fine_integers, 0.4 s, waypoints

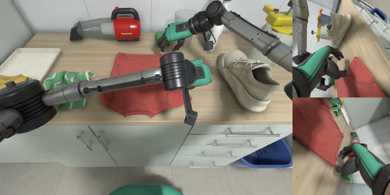R 677 -99 934, 41 11 -91, 2 99 12, 31, tips 15 24 124, 24 70 126, 6 70 126, -10 40 66, -21 39 59. L 460 -146 940, 54 7 -84, -25 97 -8, 43, tips 15 -18 124, 24 -76 126, 7 -76 126, -10 -41 66, -21 -39 59. Base. Head 0 46. Camera 130 0 1295, 61 0 -80, 0 -100 0
67656,-9892,93427,586,27205,1648,3096,1471,2379,12407,2391,6959,12587,644,6991,12566,-983,4013,6592,-2121,3913,5948,46044,-14599,93968,-3517,25364,-66,4350,1474,-1763,12449,2382,-7609,12566,676,-7617,12550,-975,-4051,6591,-2143,-3910,5943,0,0,0,11,8013

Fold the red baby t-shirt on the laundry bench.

67855,-9692,93027,223,27137,1724,3096,1452,2369,12402,2390,6874,12525,643,7002,12572,-985,4005,6567,-2098,3906,5953,46245,-15399,93568,-3187,25283,-62,4378,1502,-1904,12452,2376,-7528,12563,669,-7531,12543,-976,-4054,6606,-2079,-3891,5915,20,-3,-1,87,8003
